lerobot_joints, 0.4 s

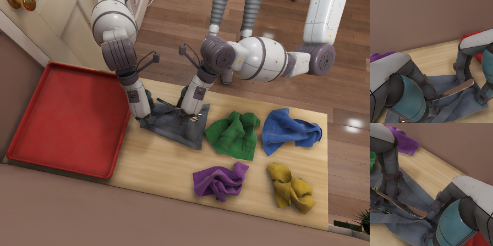R joints 56 48 -19 105 55 -77 20, 731 -319 31, -12 17 -98, 98 17 -9, 30, tips 22 33 154, 30 83 154, 6 83 155. L joints 78 10 -60 103 20 -84 78, 714 -216 51, 1 -38 -93, -100 -5 0, 0, tips 21 -49 152, 30 -64 155, 6 -64 154. Torso joints 400. Base. Camera 980 -177 765, -29 -1 -96, -14 99 3
{"right_j1.pos": 56.3, "right_j2.pos": 47.5, "right_j3.pos": -19.4, "right_j4.pos": 105.4, "right_j5.pos": 55.4, "right_j6.pos": -77.2, "right_j7.pos": 20.2, "right_grip.pos": 25, "right_thumb_x.pos": 21.6, "right_thumb_y.pos": 32.6, "right_thumb_z.pos": 153.5, "right_index_x.pos": 29.5, "right_index_y.pos": 83.1, "right_index_z.pos": 154.4, "right_middle_x.pos": 5.6, "right_middle_y.pos": 83.2, "right_middle_z.pos": 154.9, "left_j1.pos": 77.7, "left_j2.pos": 10.5, "left_j3.pos": -60.5, "left_j4.pos": 103.0, "left_j5.pos": 19.7, "left_j6.pos": -83.8, "left_j7.pos": 78.0, "left_grip.pos": 0, "left_thumb_x.pos": 21.1, "left_thumb_y.pos": -48.9, "left_thumb_z.pos": 152.3, "left_index_x.pos": 29.8, "left_index_y.pos": -63.8, "left_index_z.pos": 154.6, "left_middle_x.pos": 5.7, "left_middle_y.pos": -64.1, "left_middle_z.pos": 153.8, "t1.pos": 399.9, "forward.pos": 0.0, "left.pos": 0.0, "turn_left.pos": 0.0}

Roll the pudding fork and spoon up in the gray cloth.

{"right_j1.pos": 56.3, "right_j2.pos": 47.5, "right_j3.pos": -19.4, "right_j4.pos": 105.5, "right_j5.pos": 55.4, "right_j6.pos": -77.2, "right_j7.pos": 20.2, "right_grip.pos": 15, "right_thumb_x.pos": 21.6, "right_thumb_y.pos": 39.2, "right_thumb_z.pos": 153.3, "right_index_x.pos": 29.5, "right_index_y.pos": 76.8, "right_index_z.pos": 154.5, "right_middle_x.pos": 5.7, "right_middle_y.pos": 76.2, "right_middle_z.pos": 154.7, "left_j1.pos": 77.7, "left_j2.pos": 10.5, "left_j3.pos": -60.5, "left_j4.pos": 103.0, "left_j5.pos": 19.8, "left_j6.pos": -83.8, "left_j7.pos": 78.0, "left_grip.pos": 0, "left_thumb_x.pos": 21.9, "left_thumb_y.pos": -51.2, "left_thumb_z.pos": 151.8, "left_index_x.pos": 30.1, "left_index_y.pos": -61.1, "left_index_z.pos": 154.0, "left_middle_x.pos": 5.7, "left_middle_y.pos": -63.9, "left_middle_z.pos": 153.9, "t1.pos": 399.9, "forward.pos": 0.0, "left.pos": 0.0, "turn_left.pos": 0.0}
